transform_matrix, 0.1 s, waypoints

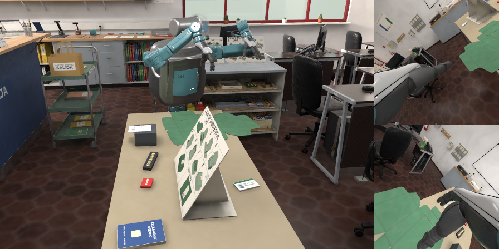R 560 -91 338, 0 0 -100, 100 0 0, 96, tips 15 -12 123, 21 106 124, 4 106 125. L 426 335 324, 0 0 -100, -100 0 0, 54, tips 81 -70 94, 25 -135 106, 4 -144 111. Base. Camera 2019 -1055 715, -80 46 -39, 50 87 0
right matrix: -0.001 1.000 -0.003 0.560 1.000 0.001 0.001 -0.091 0.001 -0.003 -1.000 0.338; gripper: 0.096; thumb: 0.015 -0.012 0.123; index: 0.021 0.106 0.124; middle: 0.004 0.106 0.125
left matrix: 0.001 -1.000 -0.001 0.426 -1.000 -0.001 -0.002 0.335 0.002 0.001 -1.000 0.324; gripper: 0.054; thumb: 0.081 -0.070 0.094; index: 0.025 -0.135 0.106; middle: 0.004 -0.144 0.111
base: 0.000 0.000 0.000

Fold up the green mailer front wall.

right matrix: 0.000 1.000 -0.001 0.559 1.000 0.000 0.000 -0.091 0.000 -0.001 -1.000 0.339
left matrix: 0.001 -1.000 -0.001 0.425 -1.000 -0.001 0.000 0.336 0.000 0.001 -1.000 0.325; gripper: 0.030; thumb: 0.059 -0.102 0.076; index: 0.026 -0.140 0.101; middle: 0.004 -0.153 0.102
